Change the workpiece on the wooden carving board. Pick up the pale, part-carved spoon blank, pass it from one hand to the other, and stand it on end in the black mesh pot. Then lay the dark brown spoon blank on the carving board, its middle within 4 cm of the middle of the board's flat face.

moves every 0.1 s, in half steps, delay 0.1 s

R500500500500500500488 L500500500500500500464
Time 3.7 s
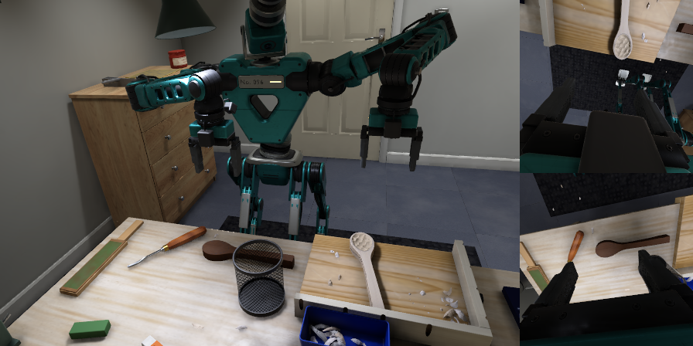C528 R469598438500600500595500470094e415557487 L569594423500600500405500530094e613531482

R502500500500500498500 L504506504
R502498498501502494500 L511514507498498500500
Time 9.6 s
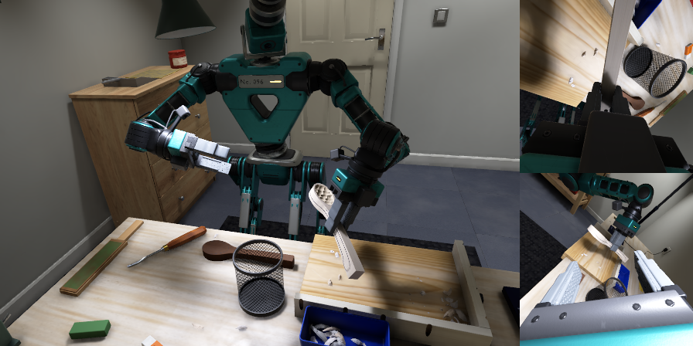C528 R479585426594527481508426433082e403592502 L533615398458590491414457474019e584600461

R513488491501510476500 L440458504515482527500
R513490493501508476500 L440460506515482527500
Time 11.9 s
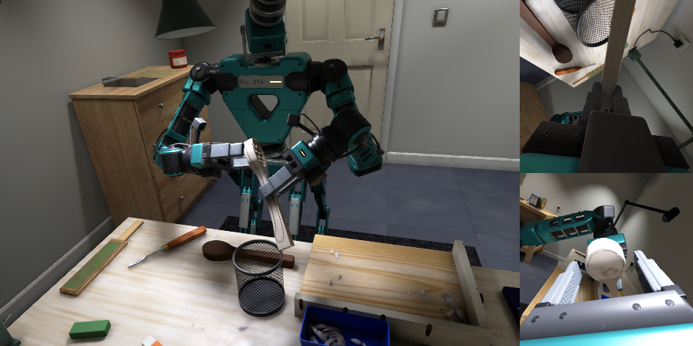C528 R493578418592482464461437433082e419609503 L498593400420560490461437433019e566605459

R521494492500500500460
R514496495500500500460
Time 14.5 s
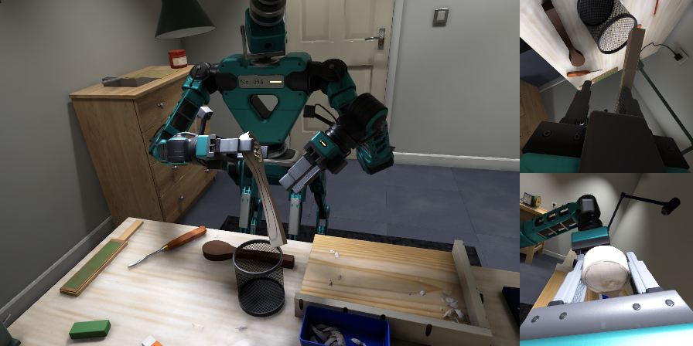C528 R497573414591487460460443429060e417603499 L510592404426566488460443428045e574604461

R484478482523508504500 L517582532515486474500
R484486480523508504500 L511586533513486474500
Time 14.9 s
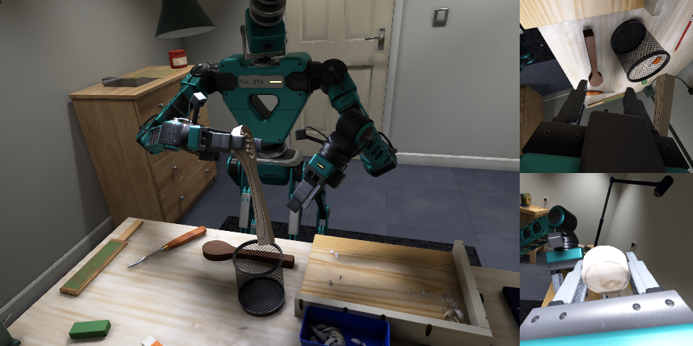C528 R494568409588498452456456422060e411593497 L515612412444582489459460418058e579610467

R486498481518508502500 L505572526512488479500
R490500485512506503500 L504556520508490483500
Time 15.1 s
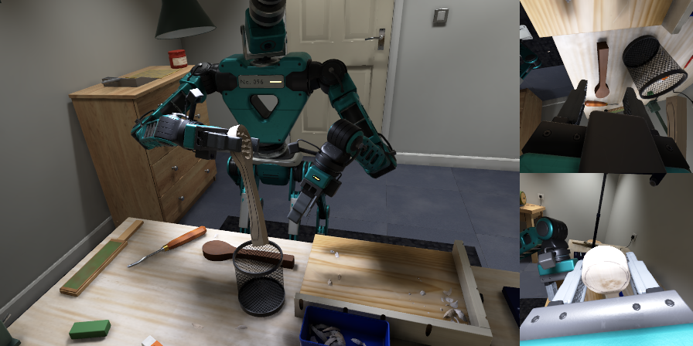C528 R492567407586503449454462420060e409588496 L516621415451587490460468414058e580613470

R493502491508504501500 L501538512505494489500
L501520508503496494500
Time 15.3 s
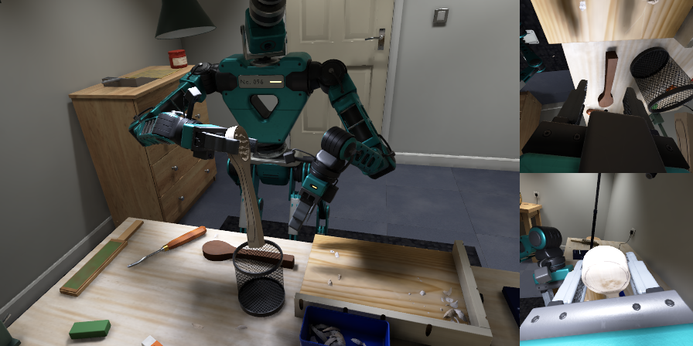C528 R491568406585506448453465419060e408585495 L516626417457590491462473412058e580614471

R498500500502500500500
hold
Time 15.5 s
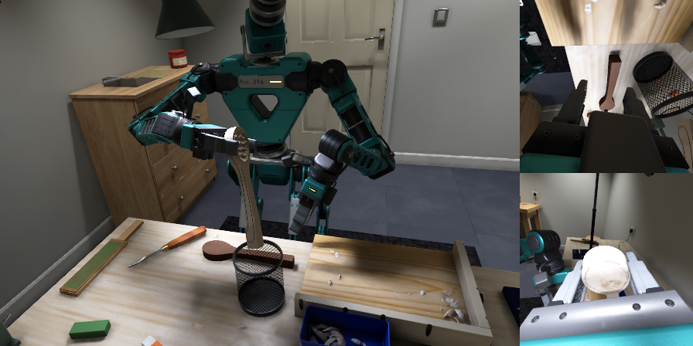C528 R491568406585506448452466419060e408585495 L516628418459591491463474411058e580615472

R500500500
hold
R502504496502500500500
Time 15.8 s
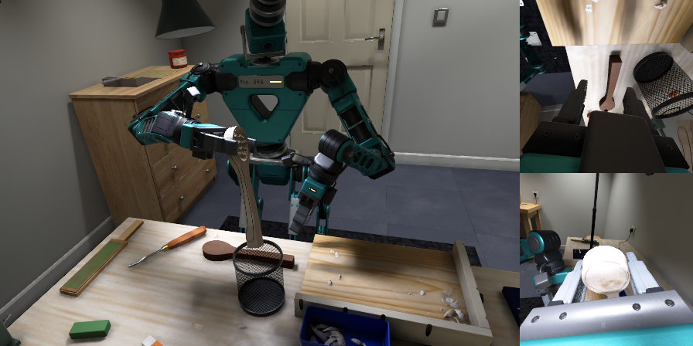C528 R490568406585507448453467419060e408585495 L516628418459591491463474411058e580615472

R503510492506502501500
R504524481512504503500
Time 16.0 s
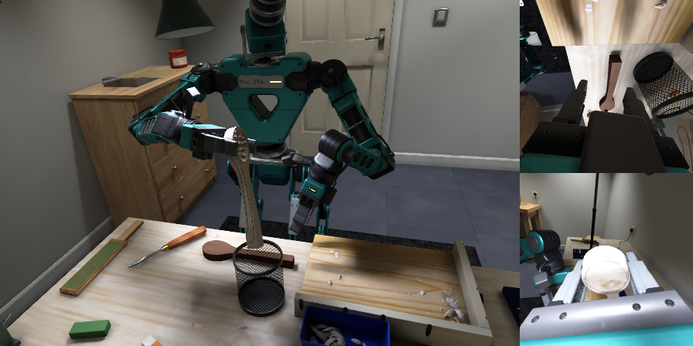C528 R491568405585507448453467418060e408585495 L516628418459591491463474411058e580615472

R507538469518506502500
R510552459523506504500
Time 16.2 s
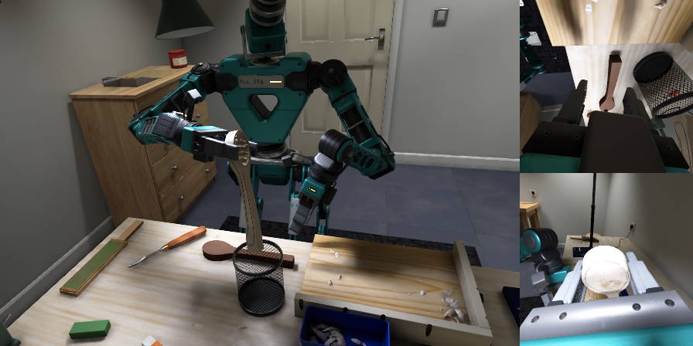C528 R491571403584510447452470418060e409583494 L516628418459591491462474411058e580615472

R509562453527508505500
R509566451529510505500
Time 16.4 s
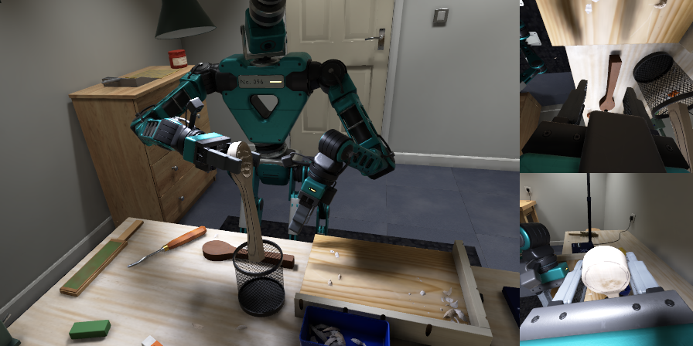C528 R492574400583514446450475417060e412583492 L516628418459591491462474411058e580615472

R509568451529510505500
R507568455527508505500
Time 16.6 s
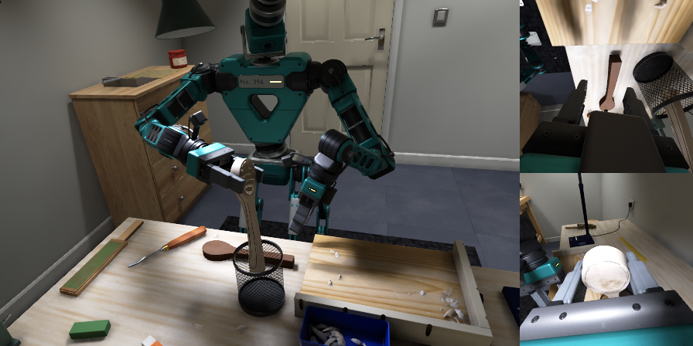C528 R493583394581523446448485416060e417581489 L516628418459591491462474411058e580615472

R506562461524508503500
R505552469519506504500
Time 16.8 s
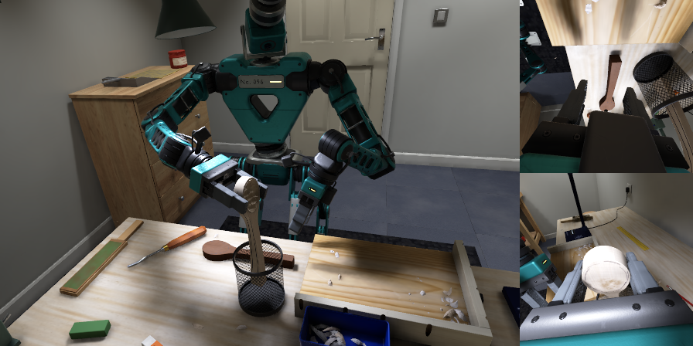C528 R494591388579530446445493416060e423580486 L516628418459591491462474411058e580615472

R502540480510504503500
R501526490504502502500
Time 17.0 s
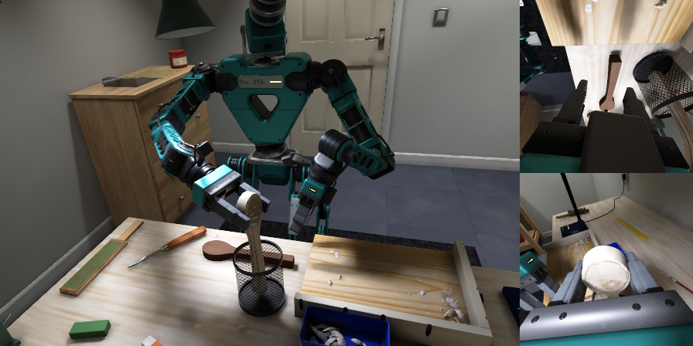C528 R495597385577536447444499417060e429580484 L516628418459591491462474411058e580615472

R500514496
R500506500
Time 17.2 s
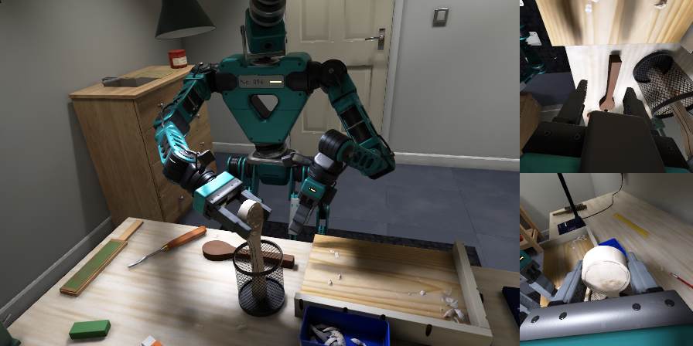C528 R495600384576537447443500418060e432580483 L516628418459591491462474411058e580615472

hold
hold
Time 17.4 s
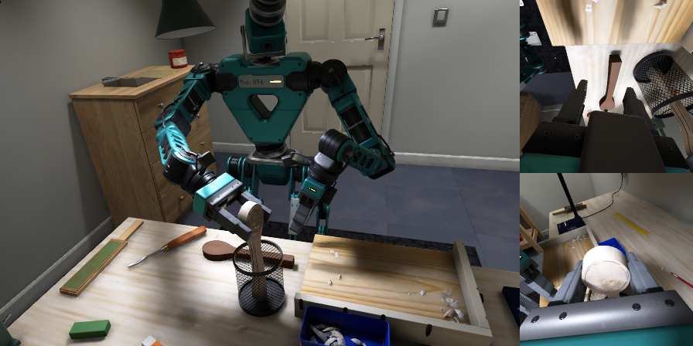C528 R495600384576537447443500418060e432580483 L516628418459591491462474411058e580615472

hold
R500504500502500500523
hold
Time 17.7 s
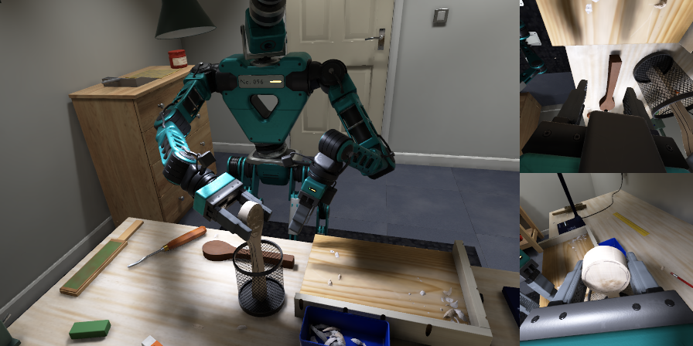C528 R495600384576537447443500418060e432580483 L516628418459591491462474411058e580615472

R500504500
hold
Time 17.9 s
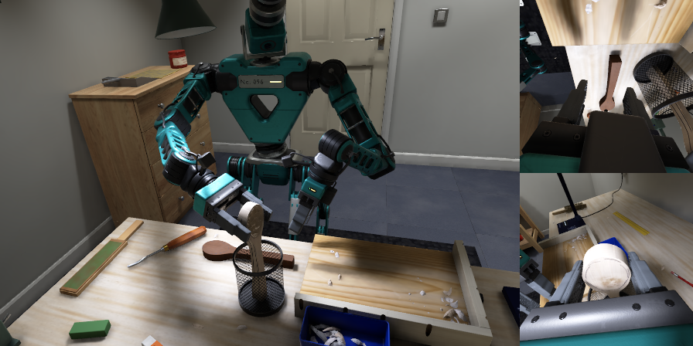C528 R495601384576537447443500418069e432580483 L516628418459591491462474411058e580615472

hold
hold
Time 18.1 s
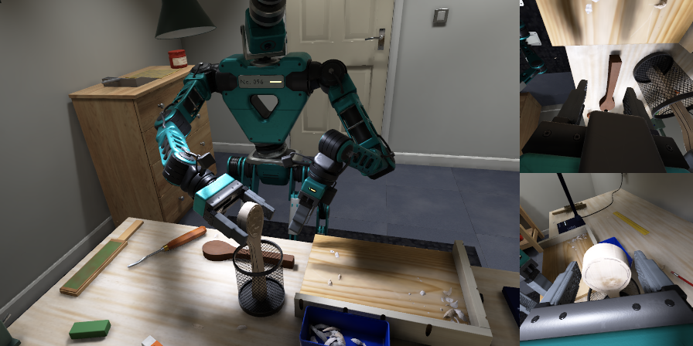C528 R495601384576537447443501418083e432580483 L516628418459591491462474411058e580615472

hold
hold
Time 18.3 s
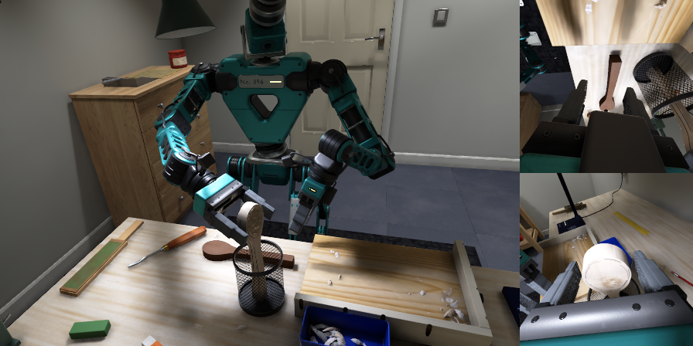C528 R495601384576537447443501418083e432580483 L516628418459591491462474411058e580615472

L498500500
L494502499
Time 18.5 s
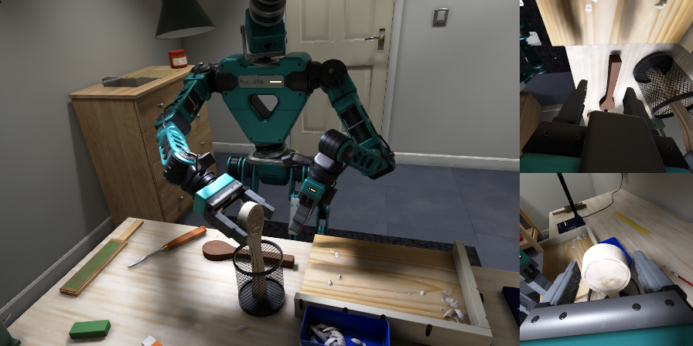C528 R495601384576537447443501418083e432580483 L516628418459591491462474411058e580615472

R498500500 L482502500502498498500
R496500502 L468504501504496496500
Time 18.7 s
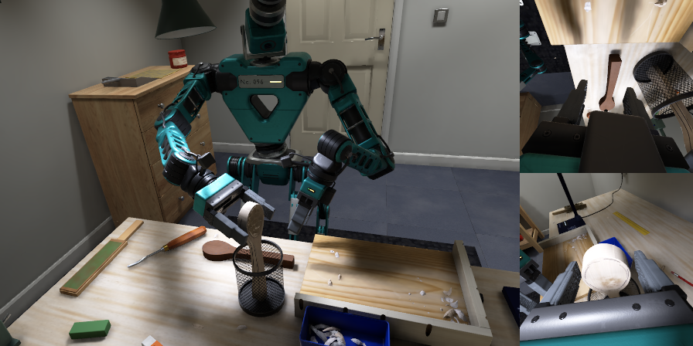C528 R495601384576537447443501418083e432580483 L515628418459591491463474411058e579615472

R485496508500502500500 L454508503503496494500
R469492513500506500500 L440512502505496491500
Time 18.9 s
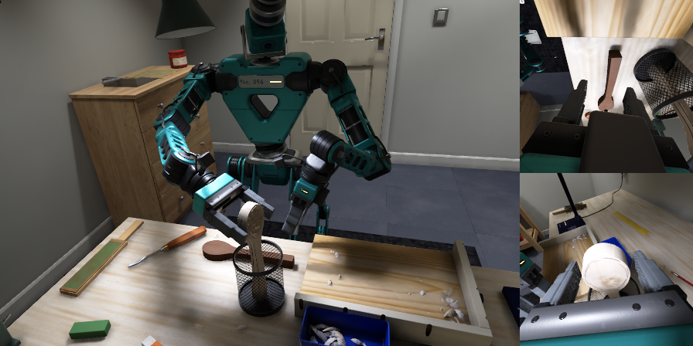C528 R495601384576537447443500418083e432580484 L512628418460591492463476410058e576615470

R452482519500506500500 L432516501505494489500
R438472523500508500500 L430520503505492489500
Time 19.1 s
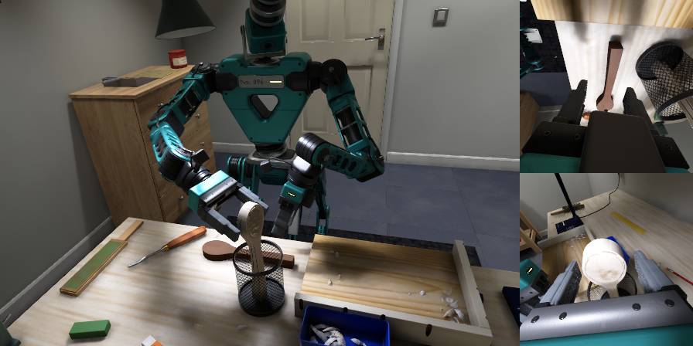C528 R490600386575537445441500420083e427581485 L504630418464593493464480409058e571614468

R429460517500510500500 L434524503505492491500
R430450503500510500500e448468520 L438532502505494491500
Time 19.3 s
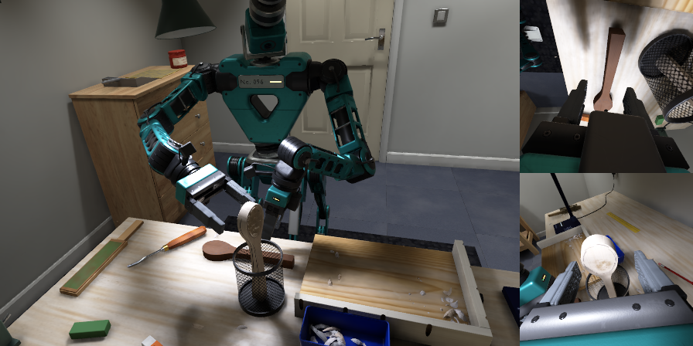C528 R483596388573537442438500422083e419580488 L496632419468595494466483407058e564614466

R437448491500510500500e467462510 L444538502505494491500
R450448481500508500500 L456538501503494492500
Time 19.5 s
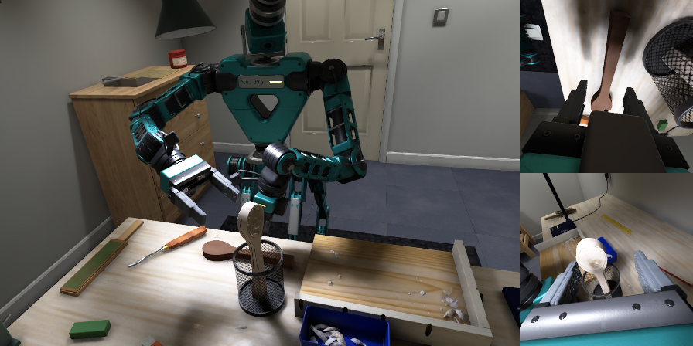C528 R475590388570537439435500424083e412577490 L489636419472596496468486406058e557614465

R464458480500506500500 L470532499
R478470484500506500500 L482524500502498498500
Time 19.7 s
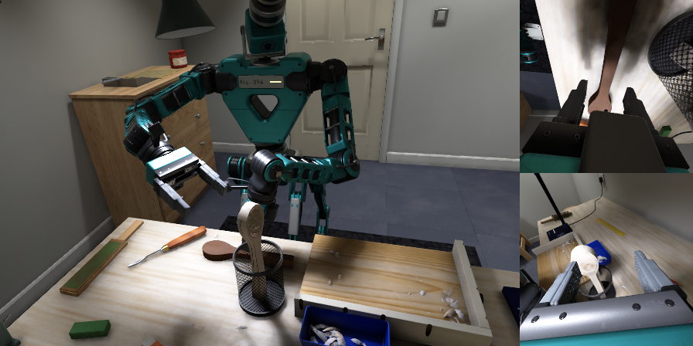C528 R470585386568537437432500426083e411573490 L485640419475597496470488405058e552613465

R489484489 L492516501
hold
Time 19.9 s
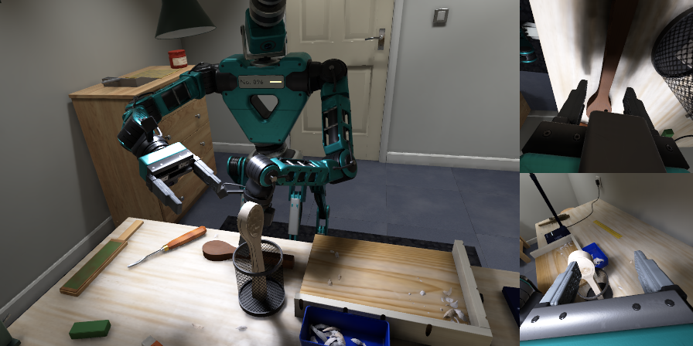C528 R468582384567537436431500428083e411571490 L483643419476597497470489405058e550614465

L500502500
R500500500
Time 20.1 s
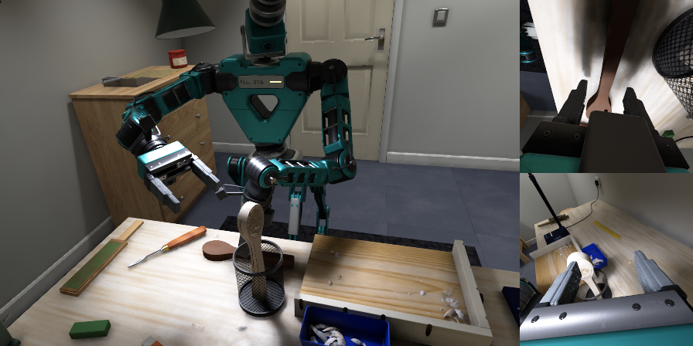C528 R468582384567537436431500428083e411570489 L483643419475597497470489405058e550614465

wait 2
L498504500
R500500500 L496512500
L496520498
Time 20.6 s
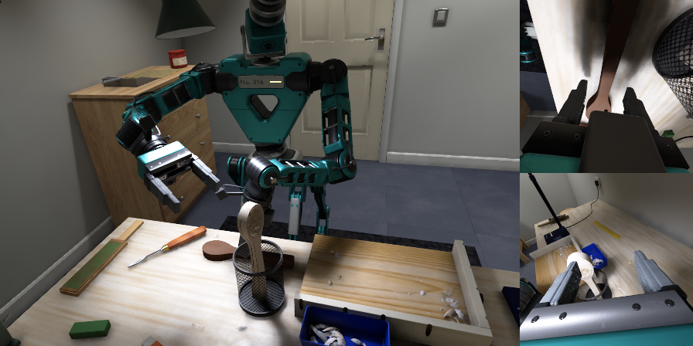C528 R468582384567537436431500428083e411570489 L483644419475597497470489405058e550614465

L496522498
L494522501
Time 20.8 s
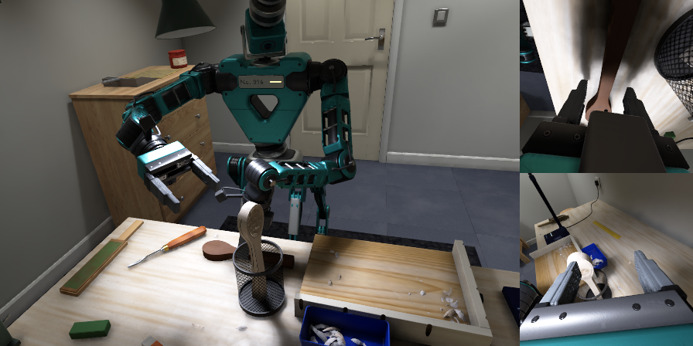C528 R468582384567537436431500428083e411570489 L483646419475597497470489405058e550614466

L494520501498500500460
L498514498498500498460
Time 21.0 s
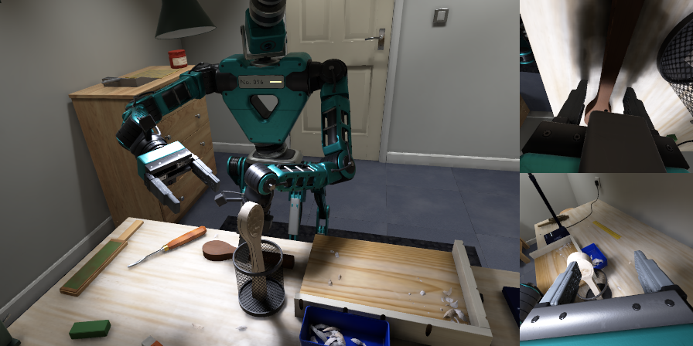C528 R468582384567537436431500428083e411570489 L482648419475597497470489405058e549615467

L500506498500500498460
L498502500500500500460
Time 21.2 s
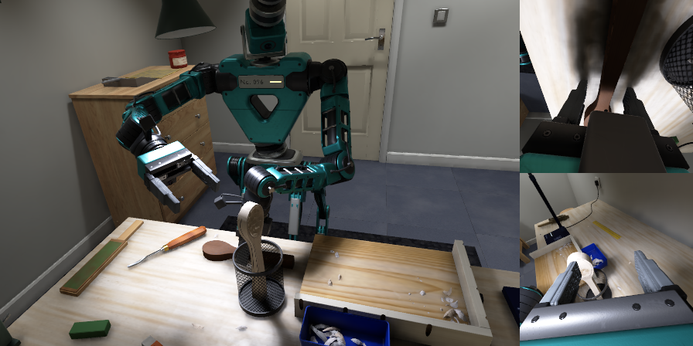C528 R468582384567537436431500428083e411570489 L482650419476597496470489405056e549615467

L498500500500500500460
L500500500500500500462
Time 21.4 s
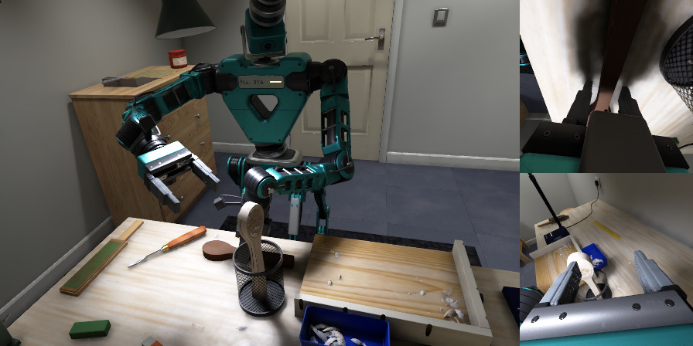C528 R468582384567537436431500428083e411570489 L482650418476597496470489405043e549615467

hold
hold
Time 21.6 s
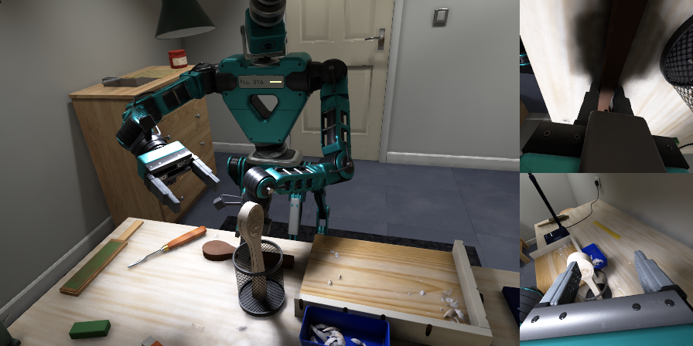C528 R468582384567537436431500428083e411570489 L481650418476597496470489405025e549615467

hold
L507494505
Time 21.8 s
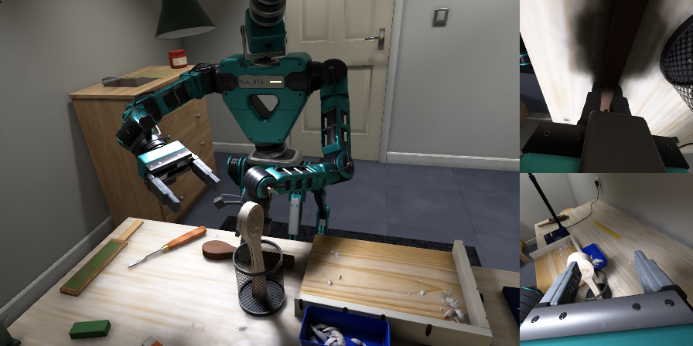C528 R468582384567537436431500428083e411570489 L482650419476597496470489405019e549615467

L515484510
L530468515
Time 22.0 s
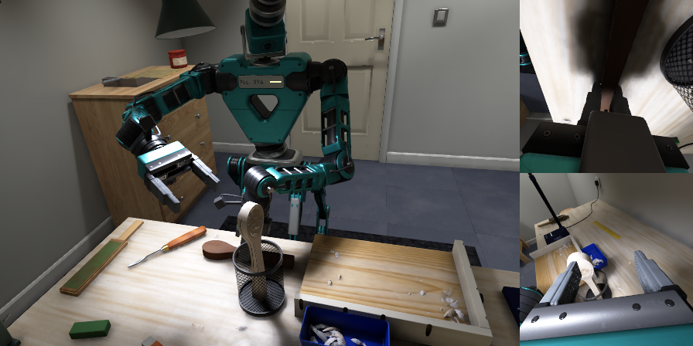C528 R468582384567537436431500428083e411570489 L482650419476597497470489405019e549615467

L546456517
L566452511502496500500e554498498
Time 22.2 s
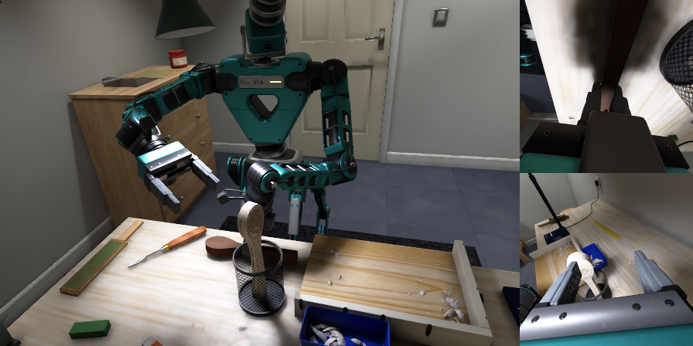C528 R468582384567537436431500428083e411570489 L485646421476597496470489405020e552616467

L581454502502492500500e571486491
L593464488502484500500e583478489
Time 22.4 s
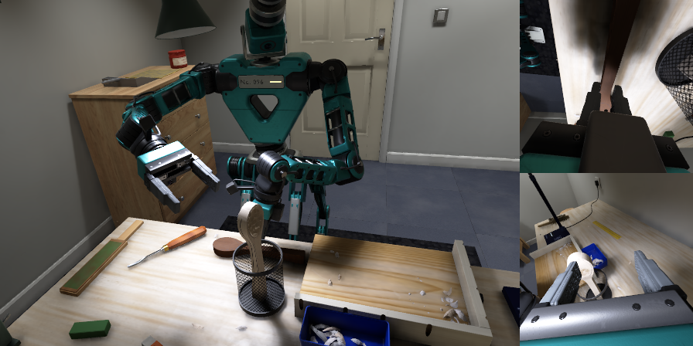C528 R468582384567537436431500428083e411570489 L490642422476597496470488405020e558616467

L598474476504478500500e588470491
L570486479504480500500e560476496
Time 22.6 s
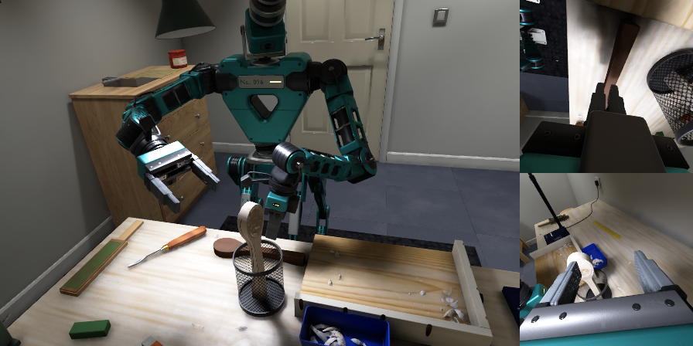C528 R468582384567537436431500428083e411570489 L502637421476597495477489403004e567614466

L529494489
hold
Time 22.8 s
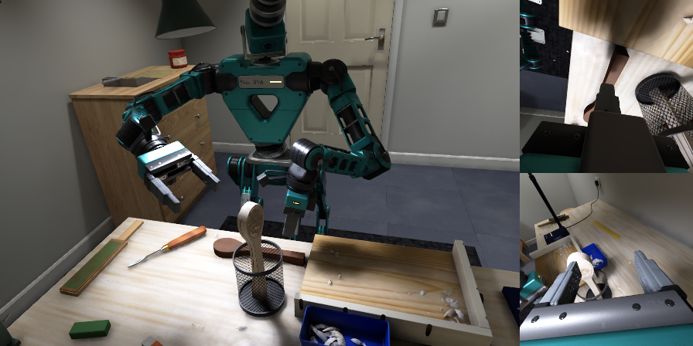C528 R468582384567538436431500428083e411570490 L511635418477597494484490402000e575611466

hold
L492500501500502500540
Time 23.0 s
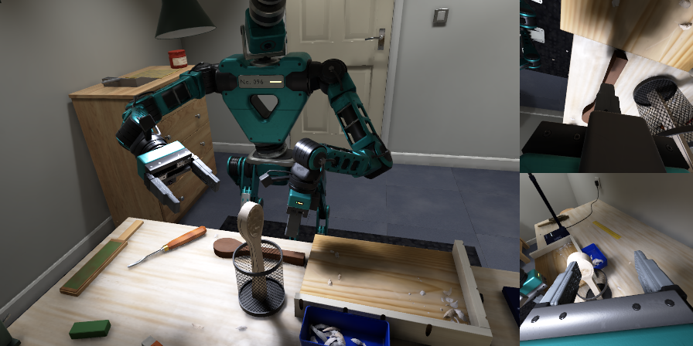C528 R468582384567537436431500428083e411570489 L511635418477597494485491402000e575611466

L480500502502504500540
L464502502504508502540
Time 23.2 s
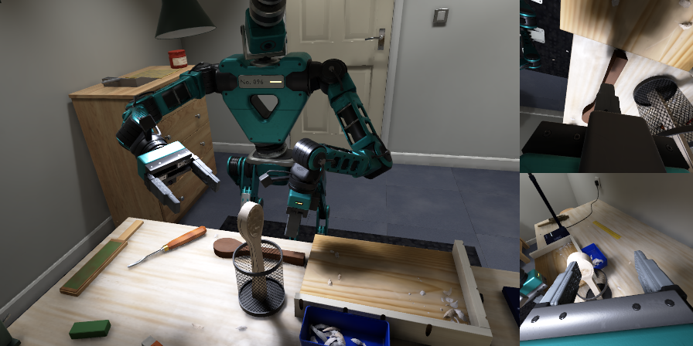C528 R468582384567537436431500428083e411570489 L511635418477597494485491402000e574611466

L450504503506510501540
L440514504508512501540
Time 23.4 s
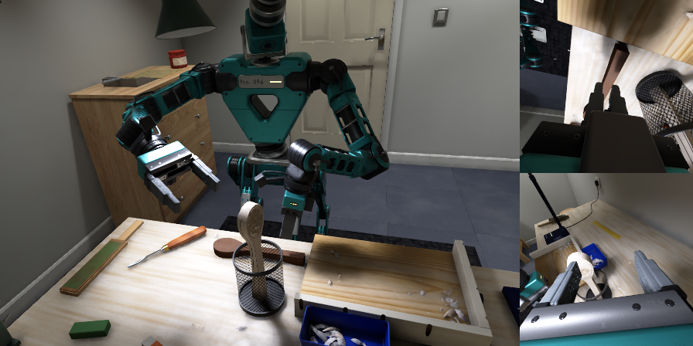C528 R468582384567537436431500428083e411570489 L507635418476597497482492402017e571610464

L438522504508514503500
L446530506508514503500
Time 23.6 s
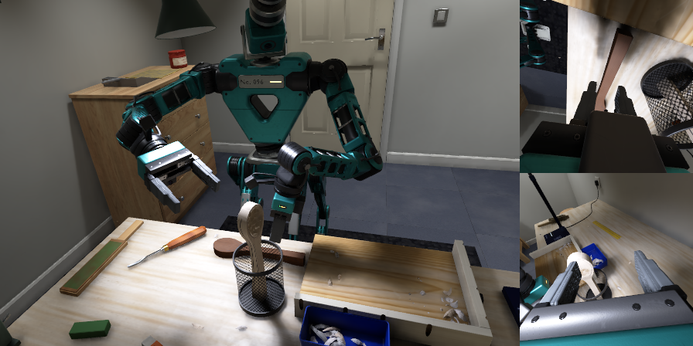C528 R468582384567537436431500428083e411570489 L500636419476597501478495403035e566610463

L458532506506510501500
L474526505504506502500
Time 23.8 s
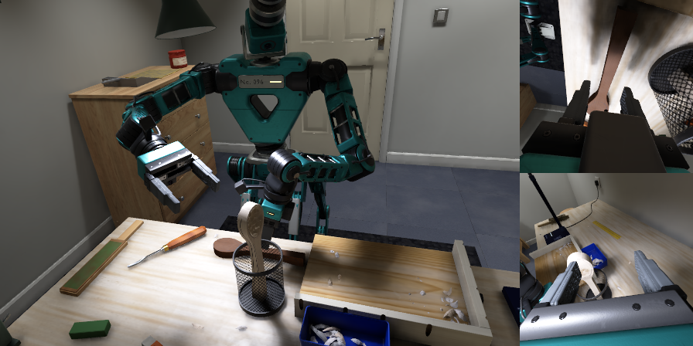C528 R468582384567538436431500428083e411570489 L494639419475597505472498404053e561610462

L486518501502504502500
L494510501
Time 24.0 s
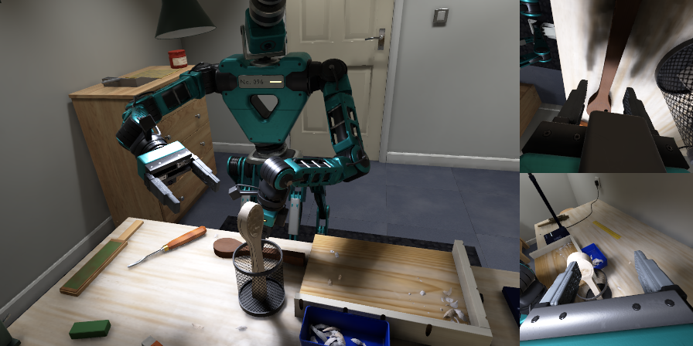C528 R468582384567537436431500428083e411570489 L491642420475596508470500405057e558610462

hold
hold
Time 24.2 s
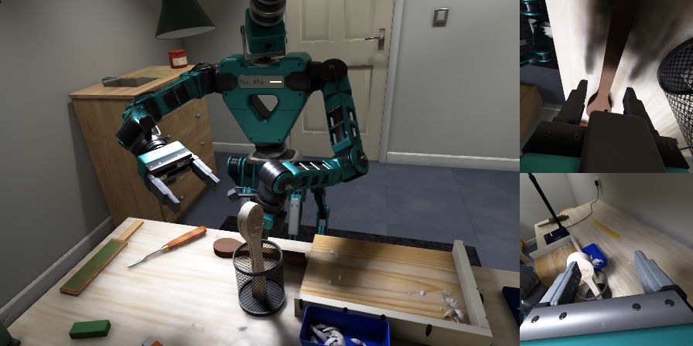C528 R468582384567537436431500428083e411570489 L490644420474596508469500405057e557611463

hold
L500504500
L498508500
